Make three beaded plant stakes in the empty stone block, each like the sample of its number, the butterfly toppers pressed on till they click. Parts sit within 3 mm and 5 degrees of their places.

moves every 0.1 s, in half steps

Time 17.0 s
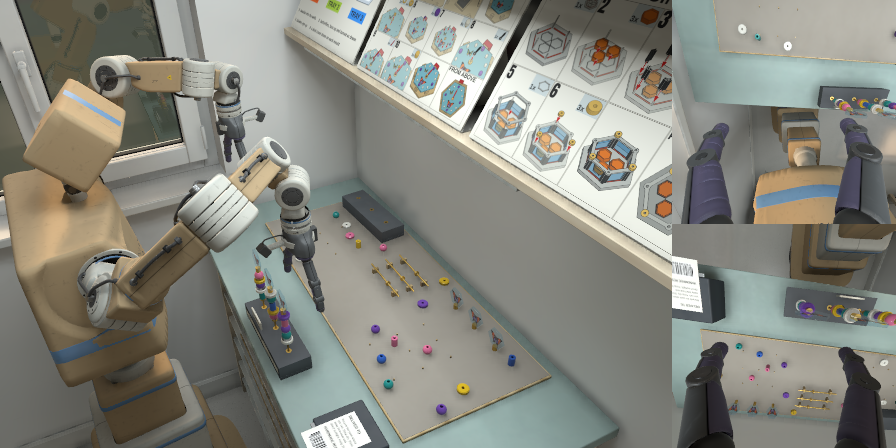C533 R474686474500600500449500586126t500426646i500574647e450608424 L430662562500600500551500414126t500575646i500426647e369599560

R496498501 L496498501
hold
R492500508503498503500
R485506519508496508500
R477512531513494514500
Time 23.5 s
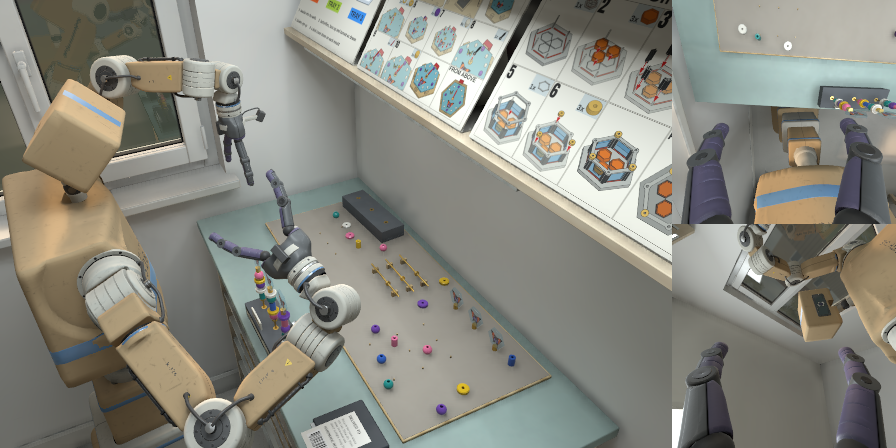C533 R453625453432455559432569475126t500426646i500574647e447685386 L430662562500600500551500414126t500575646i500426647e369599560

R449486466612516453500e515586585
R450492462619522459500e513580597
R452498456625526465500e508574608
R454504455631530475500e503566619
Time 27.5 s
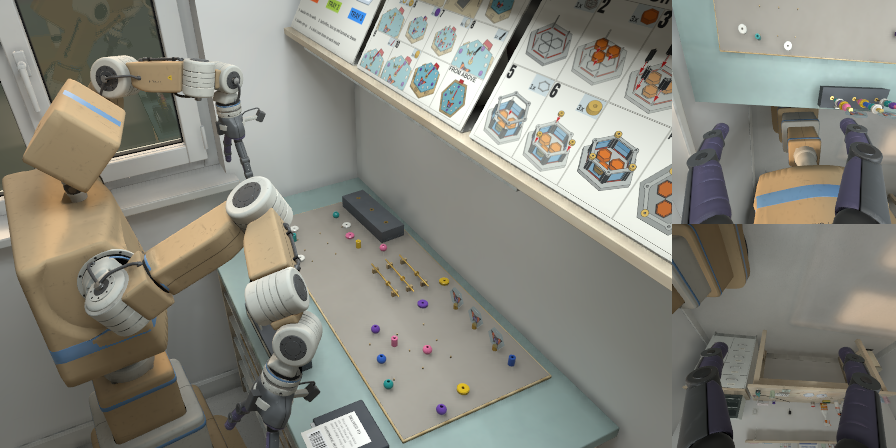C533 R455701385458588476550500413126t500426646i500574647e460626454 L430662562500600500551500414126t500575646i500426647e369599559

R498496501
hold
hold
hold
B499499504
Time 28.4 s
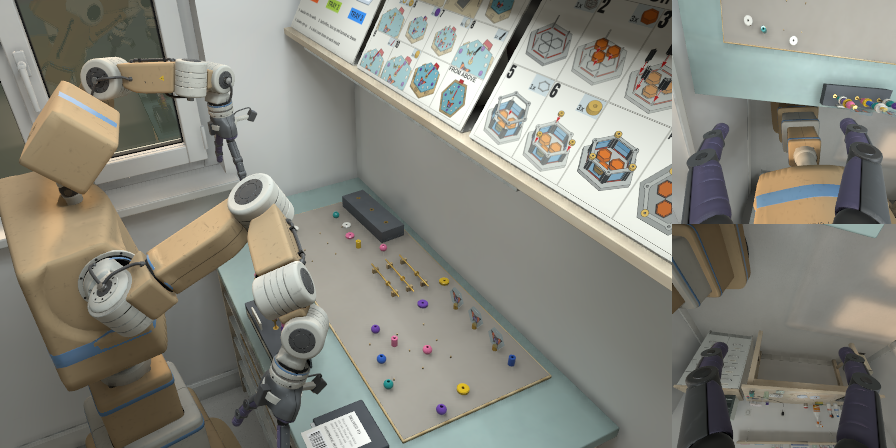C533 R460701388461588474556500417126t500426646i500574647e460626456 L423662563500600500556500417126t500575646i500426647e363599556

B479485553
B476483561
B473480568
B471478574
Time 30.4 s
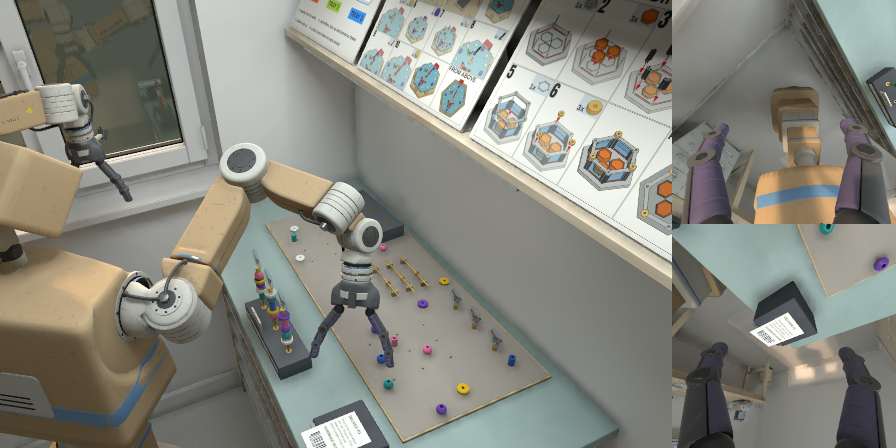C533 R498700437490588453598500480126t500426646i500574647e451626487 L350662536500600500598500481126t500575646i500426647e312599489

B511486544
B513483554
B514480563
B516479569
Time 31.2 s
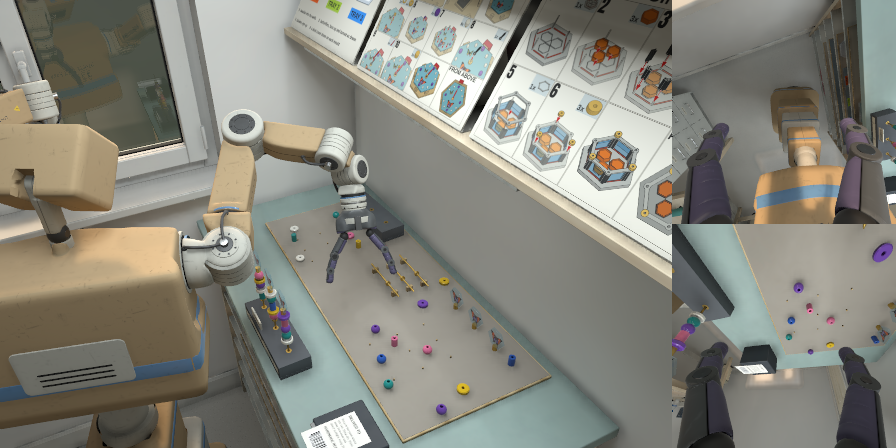C533 R504701505509588453598500520126t500426646i500574647e441626532 L329662539500600500598500520126t500575646i500426647e312599481

B516479567
B514482559
B512485550
B509488539
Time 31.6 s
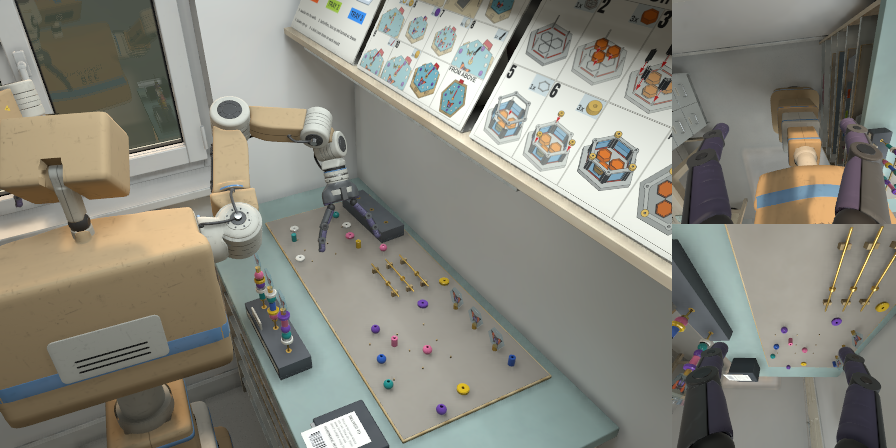C533 R498701537518588456593500537126t500426646i500574647e431626551 L319662537500600500593500538126t500575646i500426647e313599477

B506491527
B503495514
hold
hold
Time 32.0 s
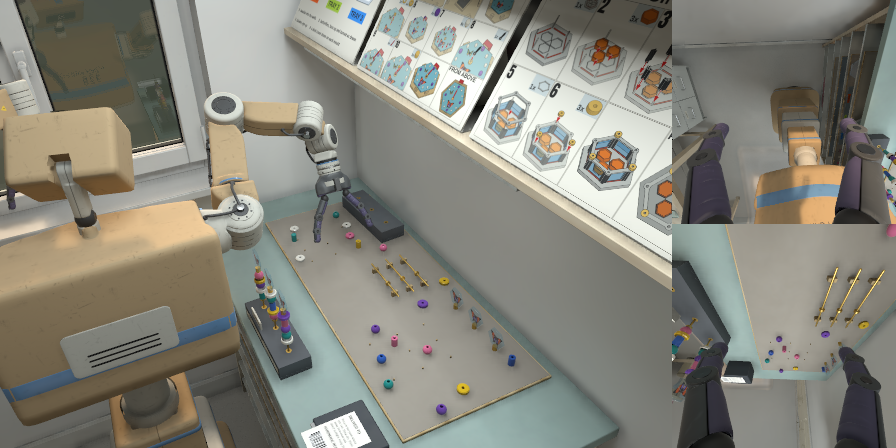C533 R495701545520588457591500542126t500426646i500574647e427626556 L317662536500600500590500543126t500575646i500426647e313599475

hold
hold
hold
R500502498e499520508 L499502496
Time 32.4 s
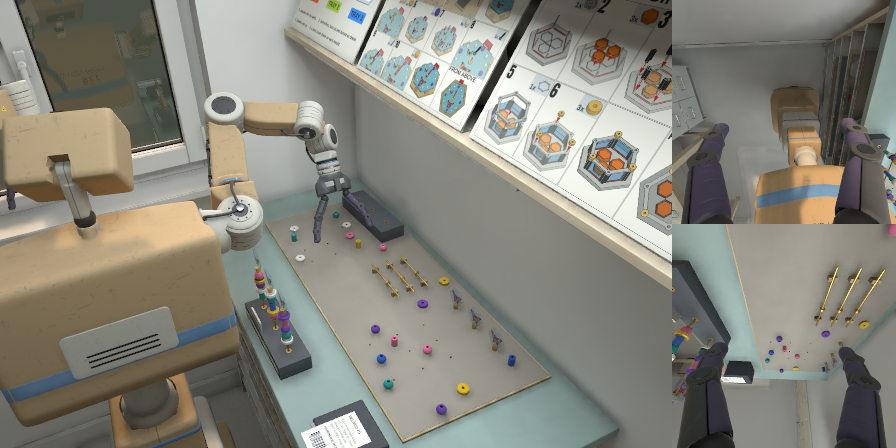C533 R495701545520588457591500542126t500426646i500574647e427626556 L317662536500600500590500543126t500575646i500426647e314599476

R499514496e499560520 L499516496e500508488
R499526496e502588527 L499528496e499516480
R498530498e506590523 L499530496e501522484
R499522496e509574518 L499522496e502518490
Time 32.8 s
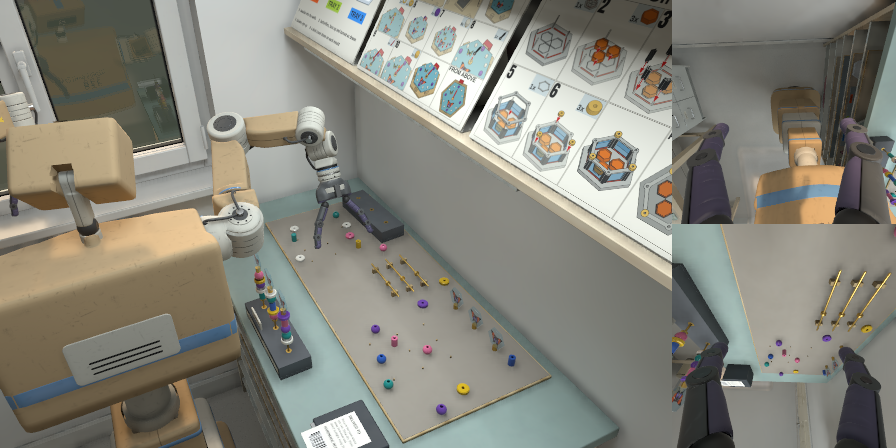C533 R495706545520588457591500542126t500426646i500574647e427642561 L317668536500600500590501543126t500575646i500426647e313602472

Re510546512 Le501506494
hold
hold
hold
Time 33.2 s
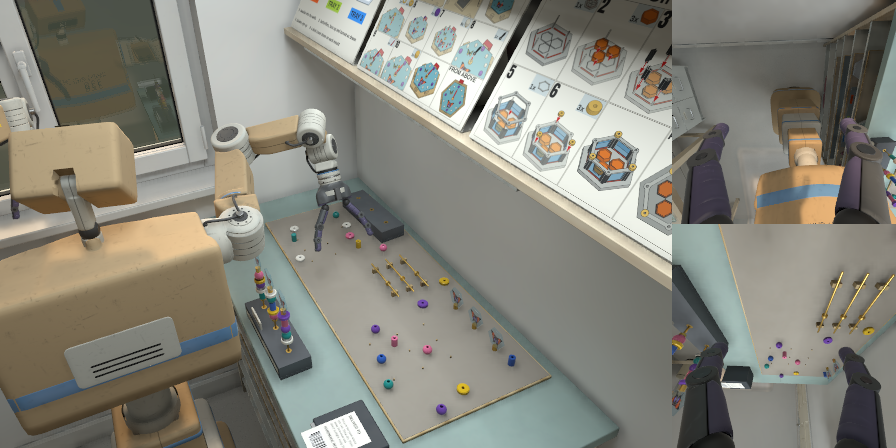C533 R495707545520588457591500542126t500426646i500574647e429648562 L317669536500600500590500543126t500575646i500426647e313602471

hold
R504502499t500508500i500492500
R511506498498500500500t500512500i500488500
R513508496t500511500i500489500e506496501
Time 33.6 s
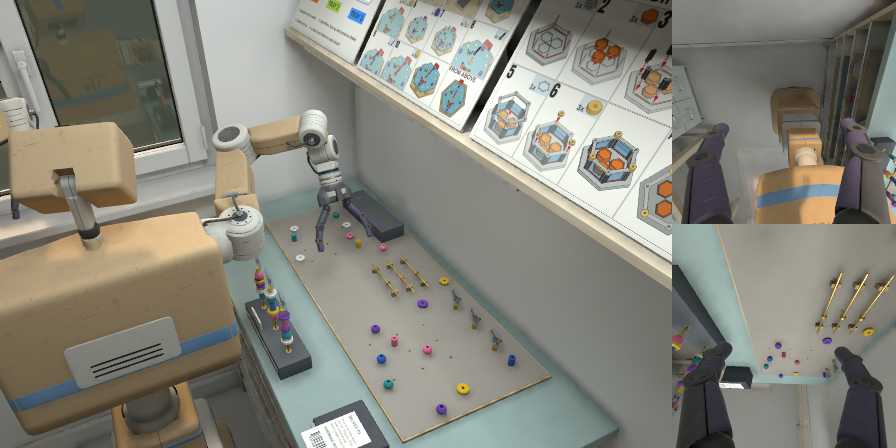C533 R496708545520588456591501542117t500433646i500566647e430648563 L317669536500600500590500543126t500575646i500426647e313602471

R511508496498500498500t500508499i500490499e504494499
R513510498t500506500i500489500e504496501
R516512499498500498500t500505500i500489500e512500502
R523514498496500497500t500506500i500488500e518496501
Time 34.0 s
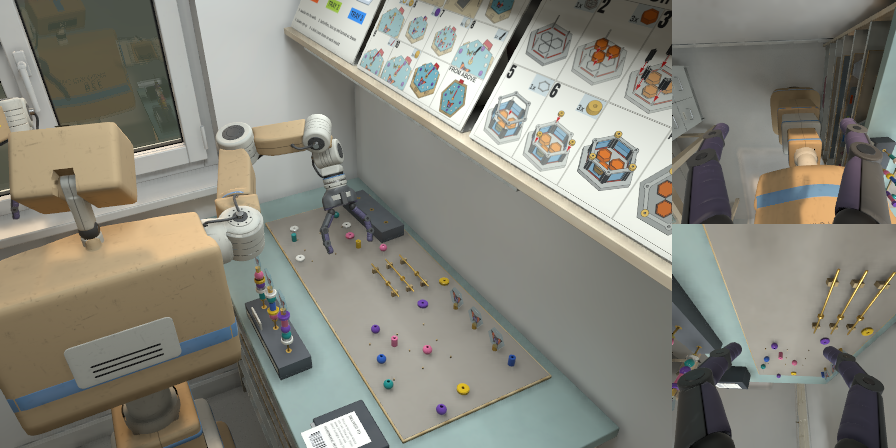C533 R499711545521587455591500542096t500442646i500555647e432647563 L316669536500600500590500543126t500575646i500426647e313602471

R525516498496500497500t500507500i500489500e518494501
R525518498496500497500t500508500i500489500e520496501
R525518496496500497500t500508500i500488500e522506504
R527518496496500497500t500508500i500488500
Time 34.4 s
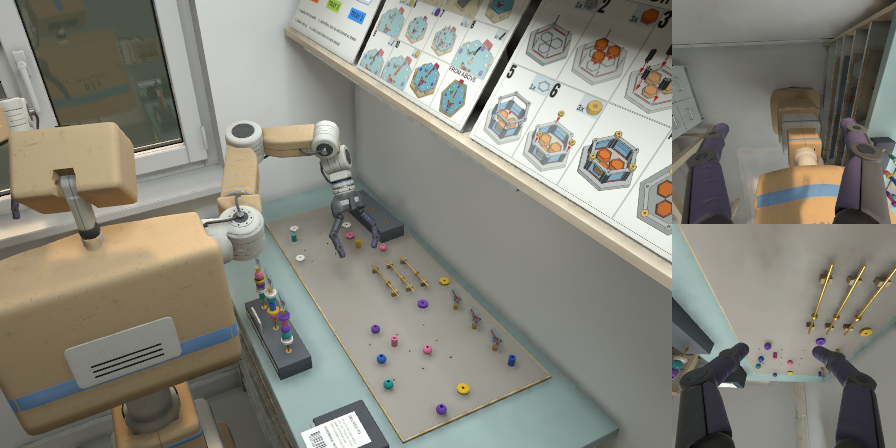C533 R505716545522585452591500542071t500452646i500540647e437647563 L317669536500600500590500543126t500575646i500426647e313602471

R529520499496500497500t500508500i500488500
R529520499496500497500t500508500i500488500
R527518496t500510500i500495500
R525518496496500497500t500512500i500494500
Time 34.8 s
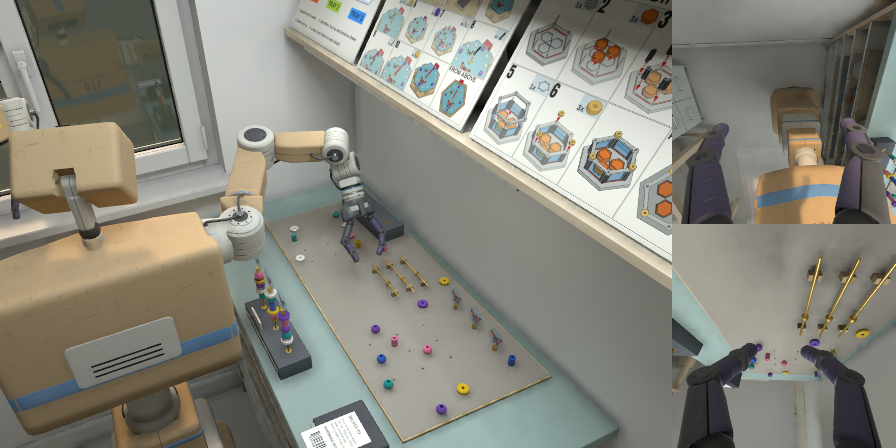C533 R511720545523583449591500541048t500462646i500527647e443651564 L317669536500600500590500543126t500575646i500426647e313602471

R525520498t500512500
R523520498496498497500t500503499i500493498
R521520497t500514496i500477492
R520520499498500498500t500505499i500493498
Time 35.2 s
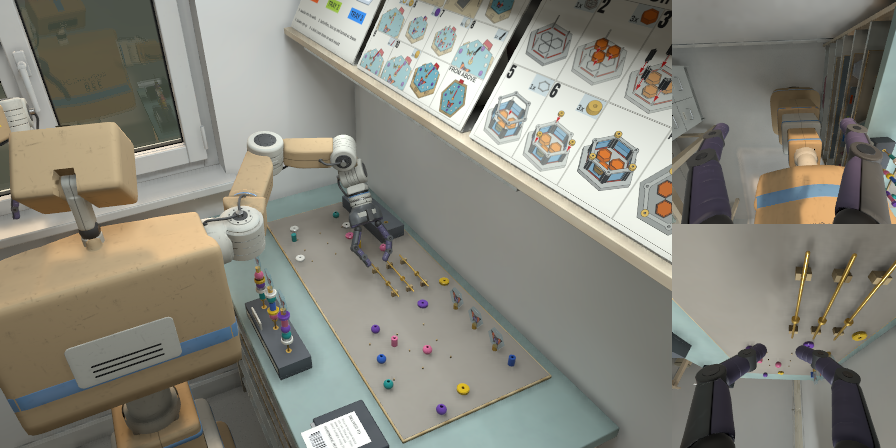C533 R517726545524581447591500542027t500473645i500517645e448655565 L317669536500600500590500543126t500575646i500426647e313602471

R518520499496500497500t500515496i500484494
R513518496t500497502i500513504
R509516497
R505514497500500498500
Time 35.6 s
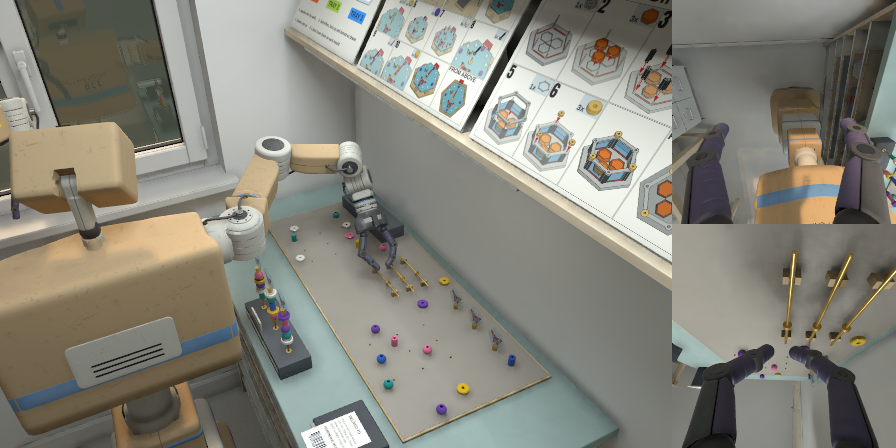C533 R520730545525580445591500542022t500478645i500517645e451658565 L317669536500600500590500543126t500575646i500426647e313602471

R505512497498500498500
R504510499
R502508498
R501506496
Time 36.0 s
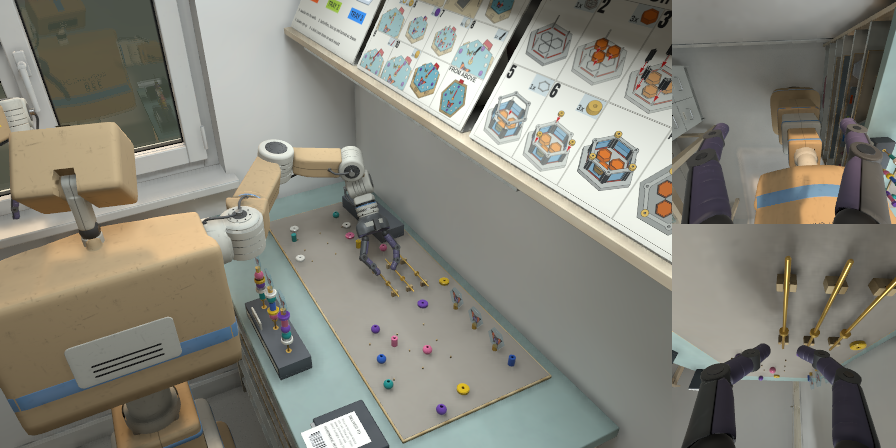C533 R521733545526579444591500541031t500476646i500523646e453661565 L317669536500600500590500543126t500575646i500426647e313602471

R499504496500500500500
R498504498
R498502498
R498500498
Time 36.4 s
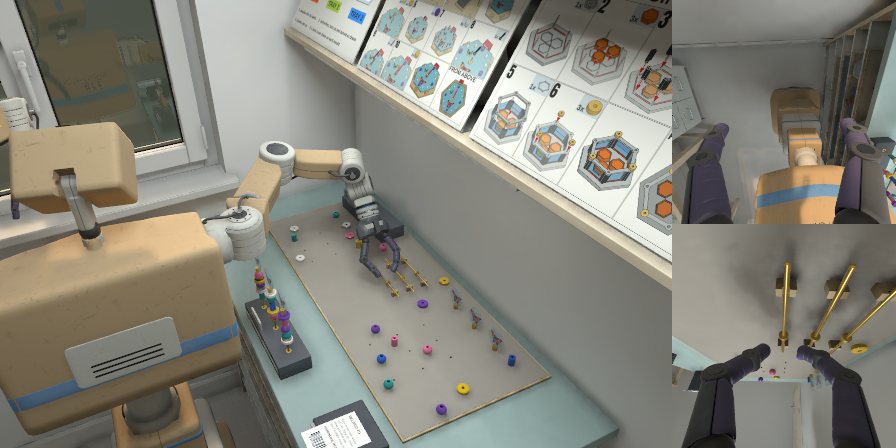C533 R521735545525579444591500541031t500476646i500523646e453661565 L317669536500600500590500543126t500575646i500426647e313602471

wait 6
R498496498
hold
hold
R498508498t500505500i500495500
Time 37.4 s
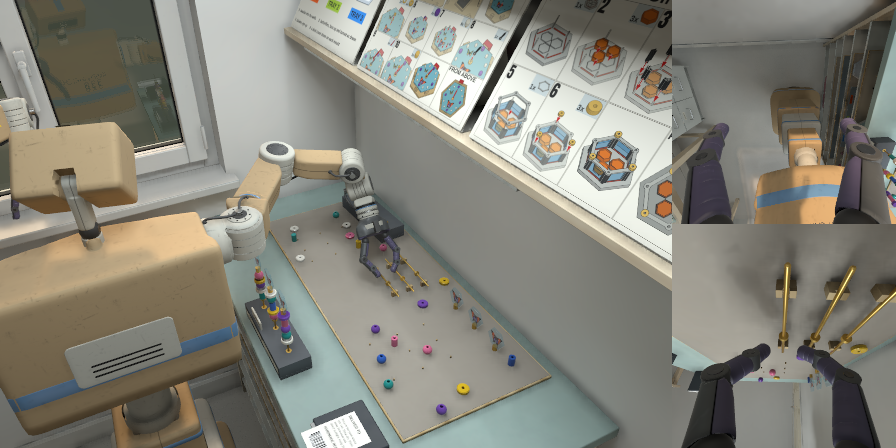C533 R521735545526579444591500541030t500476646i500523646e453661565 L317669536500600500590500543126t500575646i500426647e313602471

R499522496
R501526494t500505500
R501524496t500505500i500495500
R498518498t500505500i500495500
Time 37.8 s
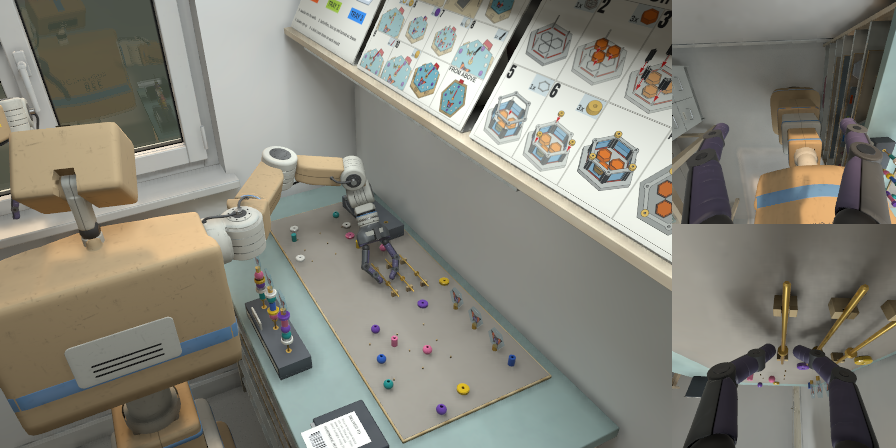C533 R521741545525579444591500541018t500483646i500517646e454665565 L317669536500600500590500543126t500575646i500426647e313602471

R498510498t500505500i500495500
R499502496t500505500i500495500
R499498496t500505500i500495500
Rt500505500i500495500
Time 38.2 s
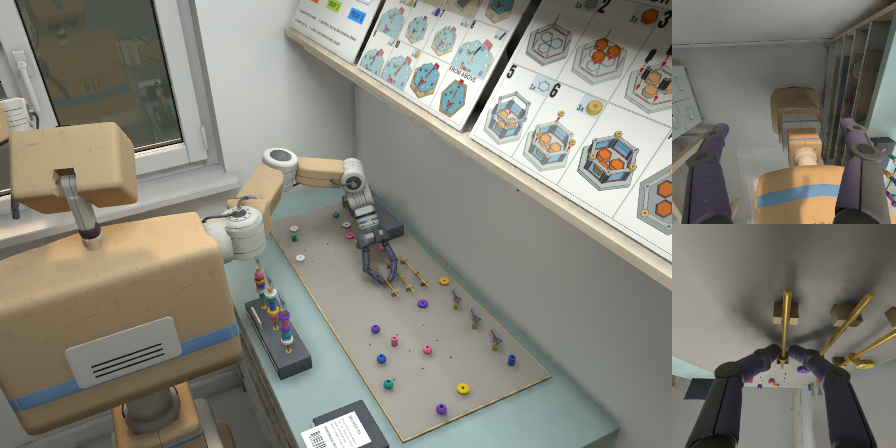C533 R521742545526579444591500541007t500489646i500512647e454666565 L317669536500600500590500543126t500575646i500426647e313602471

Rt500505500i500495500
Rt500501500i500495500
Rt500501499i500499499
R498494498t500504498i500494497
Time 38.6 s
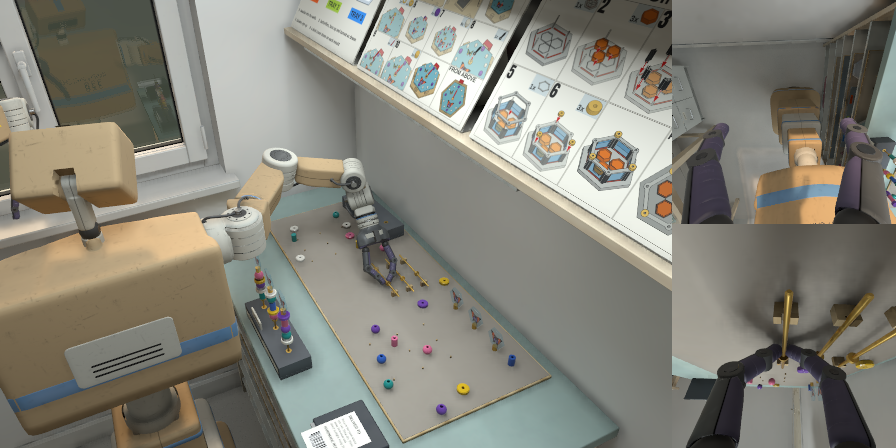C533 R521742545526579444591500541002t500490646i500509647e454666565 L317669536500600500590500543126t500575646i500426647e313602471

R498478498t500508496i500491495
R497462504502500500500
R494454523511504504500t500507497
R490456547519508509500t500506498
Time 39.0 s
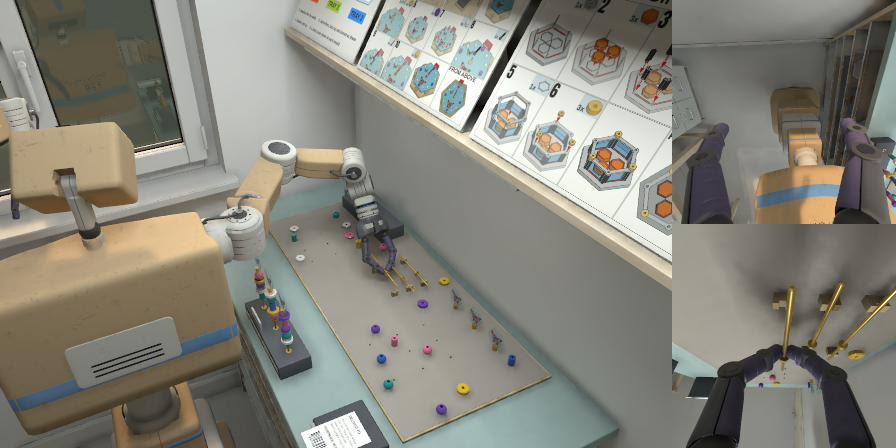C533 R520735549523582448592500540000t500492645i500509646e454661564 L316669536500600500590500543126t500575646i500426647e313602471

R487460563525512510500
R486466571531514511500
R483470574533514512500e545436473
R483472578533512512500
